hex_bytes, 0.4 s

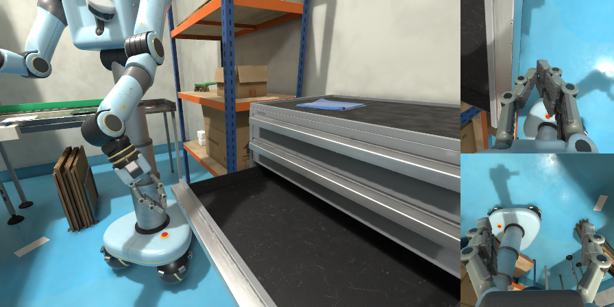R -859 76 611, 0 100 0, -96 0 29, 104. L -185 313 464, 43 90 0, -77 38 -51, 0. Camera 1072, -1 35 94, 100 3 0

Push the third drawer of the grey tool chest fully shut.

80A7FF9D18008008000007998B29A8800800800FF9
